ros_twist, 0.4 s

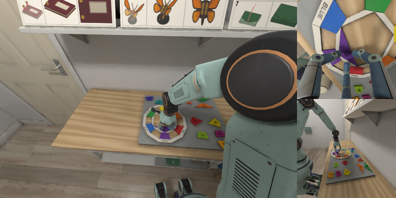R 373 53 66, 2 0 -100, 45 -89 1, 32, tips 0 -23 146, 21 12 146, -20 12 146. Base. Camera 56 200 660, 68 -9 -72, -13 -99 0

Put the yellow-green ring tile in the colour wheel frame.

twist: {linear: {x: -0.050, y: -0.166, z: 0.074}, angular: {x: -0.05, y: -0.50, z: 0.02}}
gripper: {position: 0.032}
thumb: {thumb_x: 0.000, thumb_y: 0.000, thumb_z: 0.000}
index: {index_x: 0.000, index_y: 0.000, index_z: 0.000}
middle: {middle_x: 0.000, middle_y: 0.000, middle_z: 0.000}
cmd_vel: {linear: {x: 0.000, y: 0.000}, angular: {z: 0.000}}
